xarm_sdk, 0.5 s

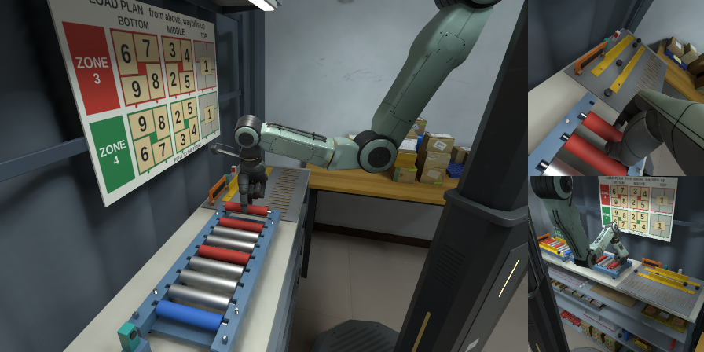R 331 424 950, -27 22 -94, 73 -59 -34, 13, tips 19 34 148, 21 77 150, 8 54 76, -14 51 68. Base. Camera -343 676 1385, 83 -38 -41, -41 -91 2
arm.set_servo_cartesian([331.2, 423.7, 949.6, -160.0, 0.0, 51.0])
arm.set_gripper_position(93)
arm.move_thumb(19.4, 34.0, 148.2)
arm.move_index(20.6, 77.3, 149.6)
arm.move_middle(8.3, 54.0, 75.9)
arm.move_ring(-13.5, 50.9, 67.6)
base.move(0.0, 0.0, 0.0)

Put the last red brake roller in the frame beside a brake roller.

arm.set_servo_cartesian([331.1, 425.0, 939.8, -159.9, -0.1, 50.5])
arm.set_gripper_position(0)
arm.move_thumb(20.7, 48.7, 144.3)
arm.move_index(22.6, 62.6, 145.5)
arm.move_middle(8.3, 54.1, 75.8)
arm.move_ring(-13.5, 50.5, 68.1)
